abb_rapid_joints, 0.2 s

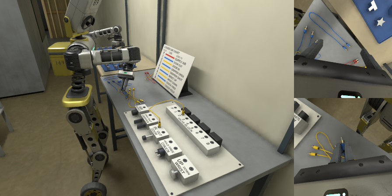R joints 91 -9 -113 86 113 -103 29, 275 -13 954, -30 -59 -75, -89 45 0, 11. L joints 108 106 -95 125 93 -103 -21, 260 440 1067, 0 0 -100, 64 77 0, 110. Torso joints 475. Base. Camera 282 -1121 1491, 12 86 -49, 99 -14 0
T_ROB_R: MoveAbsJ [90.5,-9.4,-113.2,86.2,113.2,-102.8,29.4], vmax, fine, tool0;
T_ROB_R: g_MoveTo 11.1;
T_ROB_L: MoveAbsJ [108.2,106.2,-94.5,125.0,93.3,-103.5,-20.5], vmax, fine, tool0;
T_ROB_L: g_MoveTo 110.0;
Set_torso [475.0];
Set_base [0.0,0.0,0.0];

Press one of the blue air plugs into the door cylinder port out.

T_ROB_R: MoveAbsJ [93.5,-7.3,-108.1,88.3,114.6,-102.9,28.0], vmax, fine, tool0;
T_ROB_R: g_MoveTo 0.0;
